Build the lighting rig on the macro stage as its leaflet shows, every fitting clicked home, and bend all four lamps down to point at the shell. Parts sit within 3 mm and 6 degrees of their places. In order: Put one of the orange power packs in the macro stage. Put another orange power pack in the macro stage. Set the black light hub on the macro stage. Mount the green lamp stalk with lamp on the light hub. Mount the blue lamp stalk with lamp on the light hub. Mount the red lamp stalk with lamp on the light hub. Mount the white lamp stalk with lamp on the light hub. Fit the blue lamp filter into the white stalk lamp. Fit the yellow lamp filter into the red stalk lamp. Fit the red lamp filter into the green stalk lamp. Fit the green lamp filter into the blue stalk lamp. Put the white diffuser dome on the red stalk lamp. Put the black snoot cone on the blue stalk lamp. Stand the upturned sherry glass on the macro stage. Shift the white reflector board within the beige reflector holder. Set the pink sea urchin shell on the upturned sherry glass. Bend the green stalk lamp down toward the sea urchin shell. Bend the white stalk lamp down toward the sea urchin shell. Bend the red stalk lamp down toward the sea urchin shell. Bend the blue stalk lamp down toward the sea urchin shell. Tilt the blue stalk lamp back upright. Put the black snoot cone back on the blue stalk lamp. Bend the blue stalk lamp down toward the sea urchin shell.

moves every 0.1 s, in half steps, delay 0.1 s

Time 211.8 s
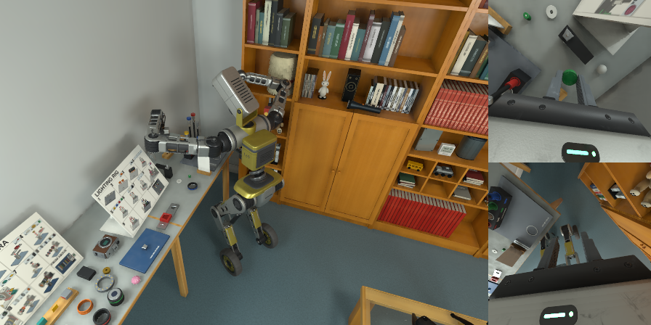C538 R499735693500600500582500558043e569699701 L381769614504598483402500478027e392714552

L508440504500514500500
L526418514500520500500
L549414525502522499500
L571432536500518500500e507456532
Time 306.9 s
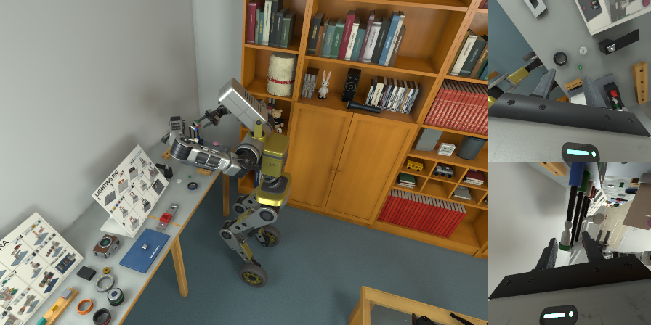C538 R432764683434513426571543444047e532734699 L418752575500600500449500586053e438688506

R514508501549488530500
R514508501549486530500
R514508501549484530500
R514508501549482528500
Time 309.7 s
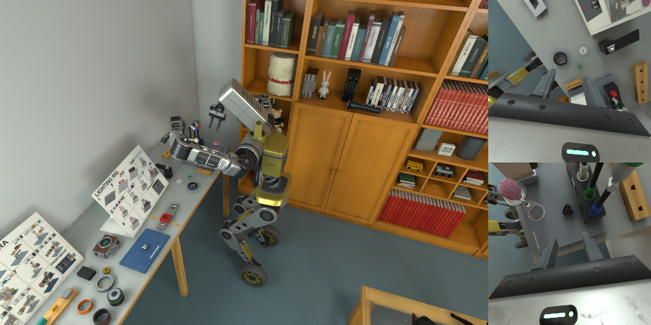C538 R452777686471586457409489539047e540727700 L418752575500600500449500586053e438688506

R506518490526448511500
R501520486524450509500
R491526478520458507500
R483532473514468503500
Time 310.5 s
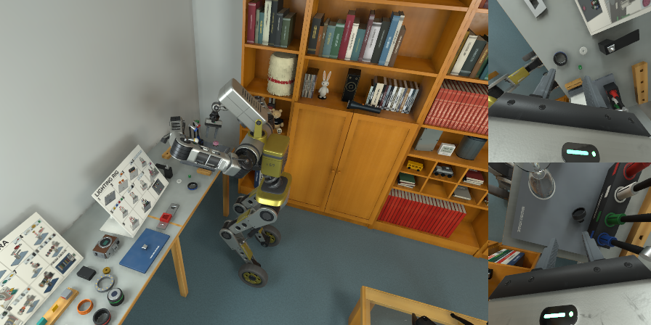C538 R448788676483594470405476478047e530729699 L418752575500600500449500586053e438688506

R477532469504488500500
R481526473504492500500
R481522477
R485520481500498502500
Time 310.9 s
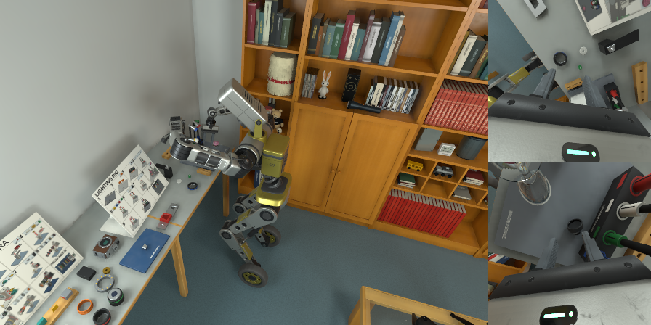C538 R443795669485595471408476469047e522732698 L418752575500600500449500586053e438688506

R492512488
R496504496500500500500
hold
R500500500
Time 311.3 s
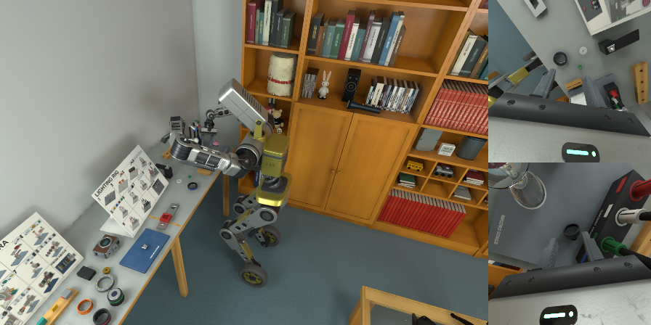C538 R441797667485595471408476469047e520734697 L418752575500600500449500586053e438688506

R500500498
R496508492500494498500
R491514484498490496500
R491522482498492496500
R496524488500496498500
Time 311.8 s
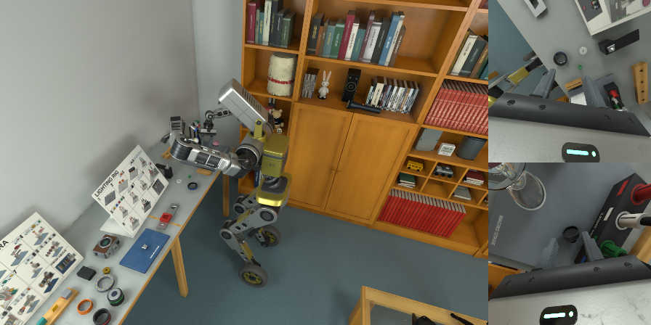C538 R440799666487595470409477466047e517734696 L418752575500600500449500586053e438688506

R498522492
R498516494
R498510496
hold
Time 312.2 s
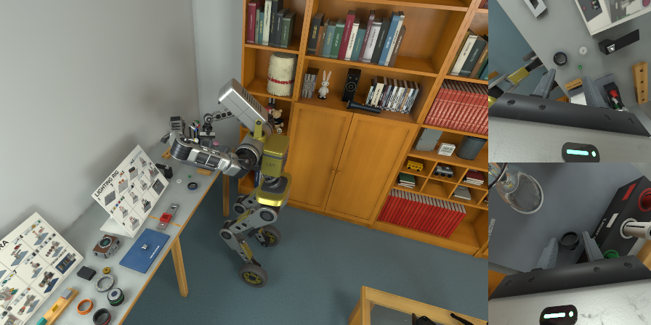C538 R440803664489595470409478464047e515736695 L418752575500600500449500586053e438688506

hold
hold
R500500500500500500460
R500500500500500500460
R500500500500500500461
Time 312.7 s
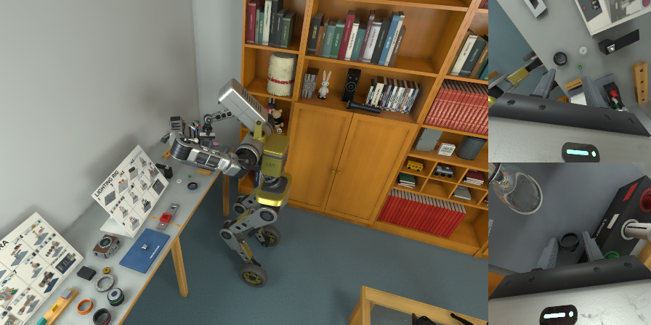C538 R439804663489595470409478464039e515737695 L418752575500600500449500586053e438688506

hold
R502494502
R504484508
R506474512
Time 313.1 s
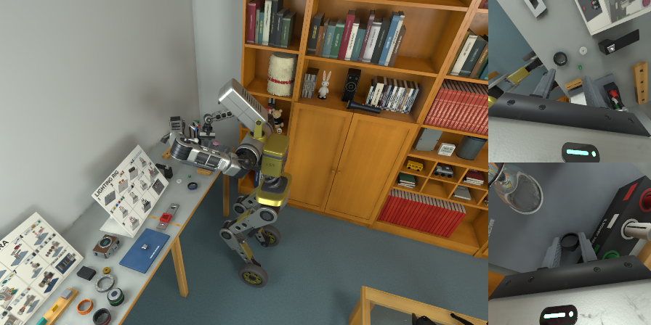C538 R440803664489595470409478464034e515736695 L418752575500600500449500586053e438688506

R509472516
R507478514
R504488508
hold
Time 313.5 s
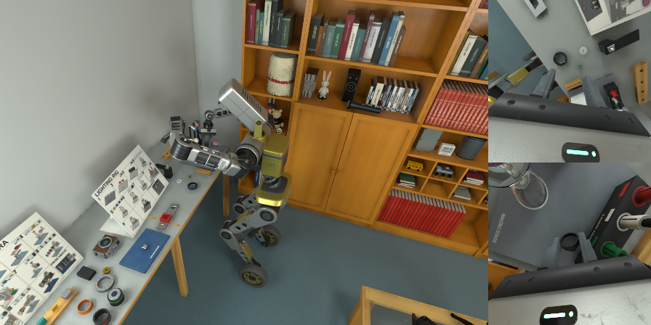C538 R441798667489595470409478464034e517734696 L418752575500600500449500586053e438688506

hold
hold
R511488516
R521476533
R526466543494512500500
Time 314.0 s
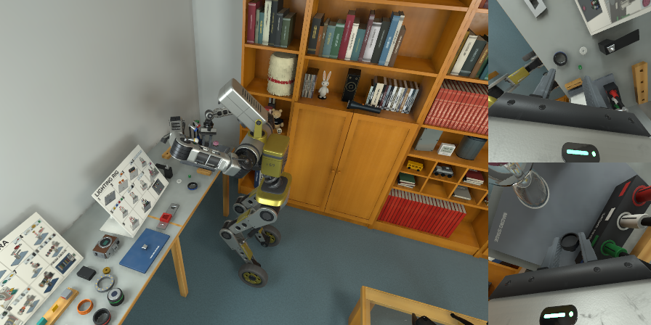C538 R442797668489595470409478464034e519734697 L418752575500600500449500586053e438688506

R522466541488526498500
R515468537482538495500
R509472532478548493500
R505476526476552493500
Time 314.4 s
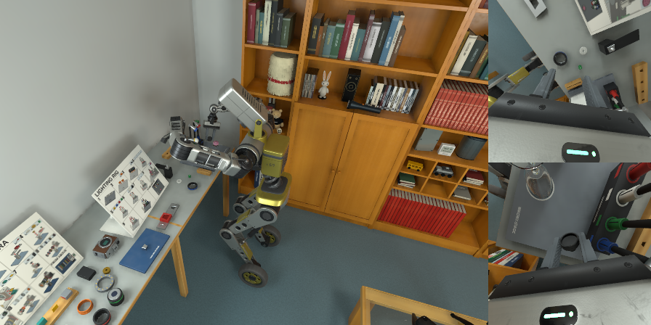C538 R447790677485592465404477482034e527731699 L418752575500600500449500586053e438688506

R503478524474550491500
R503478524472548491500
R503478524470548489500
R503476524470548487500
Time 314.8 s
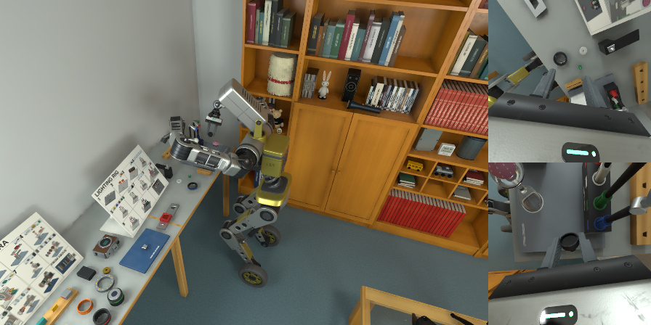C538 R448785682475586455404484522034e533731700 L418752575500600500449500586053e438688506

R503476524469546485500e518490501
R505476522467546485500
R503476524465544485500
R503476522465542483500
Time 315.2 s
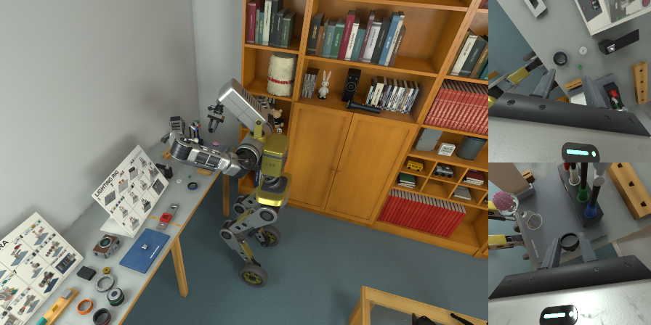C538 R448779687466577446417503556034e537729700 L418752575500600500449500586053e438688506

R501476520463540481500
R499476516463540481500
R497476514461538479500
R496474512461536479500
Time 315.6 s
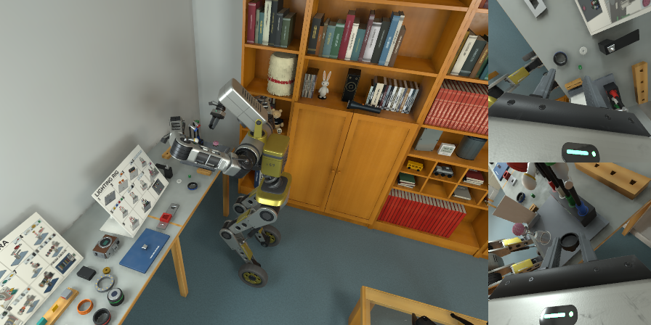C538 R448774691458567438439530574034e539729700 L418752575500600500449500586053e438688506

R494474508459534477500
R494476506459534477500
R492476504457532478500
R490474502457530476500
